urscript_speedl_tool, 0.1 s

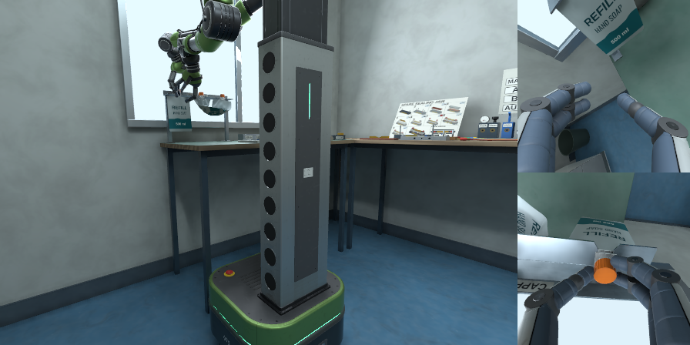R -439 -246 1469, -13 98 12, -65 1 -76, 18, tips 0 -18 144, 12 16 146, -12 17 146. L -364 -182 1283, -56 66 49, 80 59 11, 32, tips 0 25 146, 12 -24 147, -12 -24 147. Base. Camera 864, 0 15 99, 100 1 0

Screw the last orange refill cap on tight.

speedl(in_tool([0.000, 0.000, 0.000, -0.05, 0.00, -0.26]), a=5) # right
rq_move(220) # right
set_thumb([0.000, -0.032, 0.010]) # right
set_index([0.000, 0.030, 0.010]) # right
set_middle([0.000, 0.030, 0.010]) # right
speedl(in_tool([0.000, 0.000, 0.000, 0.00, 0.00, 0.00]), a=5) # left
rq_move(192) # left
set_thumb([0.000, 0.000, 0.000]) # left
set_index([0.000, 0.000, 0.000]) # left
set_middle([0.000, 0.000, 0.000]) # left
set_base([0.000, 0.000, 0.00])
